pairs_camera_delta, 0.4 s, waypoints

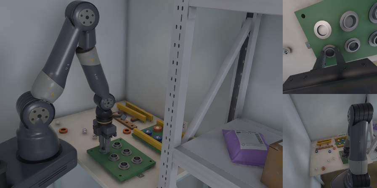R -158 232 1171, -4 93 36, 65 30 -70, 31. Base. Camera 1481, 5 -93 -36

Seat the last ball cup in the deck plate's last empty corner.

position x=+0 y=+1 z=+0 grip=+15 | base forward=+0 left=+0 turn_left=+0.0
